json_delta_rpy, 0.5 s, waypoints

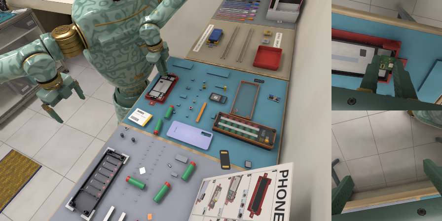R 341 -356 101, 0 0 -100, -50 87 0, 110. L 334 61 44, 10 12 -99, -47 88 6, 22. Base. Camera 941 -293 610, -56 31 -77, 57 81 -9

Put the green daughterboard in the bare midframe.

{"right": {"position": {"x": 1.4, "y": -3.1, "z": -1.9}, "rotation": {"roll": 0.2, "pitch": 0.1, "yaw": 0.0}}, "left": {"position": {"x": 1.3, "y": -3.0, "z": -0.4}, "rotation": {"roll": 0.2, "pitch": 0.1, "yaw": 0.0}, "grip": 0.18}, "base": {"forward": -0.3, "left": 0.2, "turn_left": 0.0}}
